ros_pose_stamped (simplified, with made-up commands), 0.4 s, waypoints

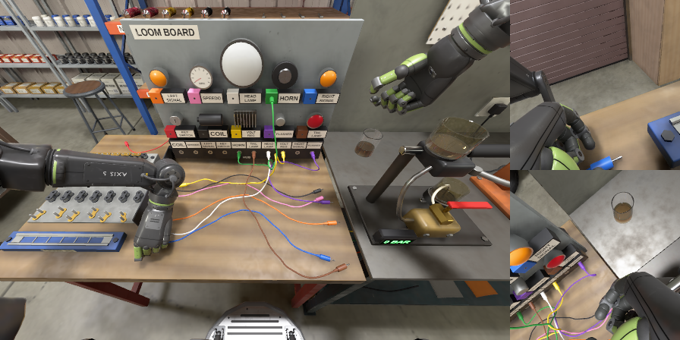R 474 -236 348, 8 81 -58, 45 -55 -71, 11, tips 18 28 106, 17 65 108, 6 44 74, -10 40 66, -21 39 60. L 304 300 12, -1 39 -92, 100 3 0, 11, tips 18 -28 106, 18 -65 108, 6 -43 74, -10 -40 66, -21 -39 60. Base. Head 0 47. Camera 102 -1 531, 68 0 -73, 0 -100 0
right_pose: {position: {x: 0.4745, y: -0.2365, z: 0.3480}, orientation: {x: -0.869, y: -0.186, z: -0.141, w: 0.437}}
right_gripper: {position: 0.0113}
right_thumb: {thumb_x: 0.0178, thumb_y: 0.0282, thumb_z: 0.1064}
right_index: {index_x: 0.0175, index_y: 0.0650, index_z: 0.1075}
right_middle: {middle_x: 0.0061, middle_y: 0.0440, middle_z: 0.0742}
right_ring: {ring_x: -0.0096, ring_y: 0.0397, ring_z: 0.0661}
right_little: {little_x: -0.0213, little_y: 0.0390, little_z: 0.0597}
left_pose: {position: {x: 0.3040, y: 0.3000, z: 0.0116}, orientation: {x: -0.681, y: -0.705, z: -0.138, w: 0.142}}
left_gripper: {position: 0.0110}
left_thumb: {thumb_x: 0.0178, thumb_y: -0.0282, thumb_z: 0.1062}
left_index: {index_x: 0.0177, index_y: -0.0654, index_z: 0.1075}
left_middle: {middle_x: 0.0064, middle_y: -0.0431, middle_z: 0.0744}
left_ring: {ring_x: -0.0099, ring_y: -0.0402, ring_z: 0.0660}
left_little: {little_x: -0.0213, little_y: -0.0391, little_z: 0.0595}
base: {forward: 0.0000, left: 0.0000, turn_left: 0.000}
head: {pan: 0.000, tilt: 0.822}

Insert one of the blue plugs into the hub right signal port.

right_pose: {position: {x: 0.4744, y: -0.2365, z: 0.3480}, orientation: {x: -0.869, y: -0.185, z: -0.141, w: 0.437}}
right_gripper: {position: 0.0114}
right_thumb: {thumb_x: 0.0179, thumb_y: 0.0282, thumb_z: 0.1064}
right_index: {index_x: 0.0170, index_y: 0.0651, index_z: 0.1075}
right_middle: {middle_x: 0.0060, middle_y: 0.0440, middle_z: 0.0743}
right_ring: {ring_x: -0.0097, ring_y: 0.0397, ring_z: 0.0662}
right_little: {little_x: -0.0210, little_y: 0.0390, little_z: 0.0602}
left_pose: {position: {x: 0.3035, y: 0.3004, z: -0.0071}, orientation: {x: -0.681, y: -0.705, z: -0.137, w: 0.142}}
left_gripper: {position: 0.0114}
left_thumb: {thumb_x: 0.0178, thumb_y: -0.0280, thumb_z: 0.1063}
left_index: {index_x: 0.0175, index_y: -0.0659, index_z: 0.1076}
left_middle: {middle_x: 0.0064, middle_y: -0.0431, middle_z: 0.0745}
left_ring: {ring_x: -0.0099, ring_y: -0.0402, ring_z: 0.0663}
left_little: {little_x: -0.0210, little_y: -0.0391, little_z: 0.0598}
head: {pan: 0.002, tilt: 0.821}
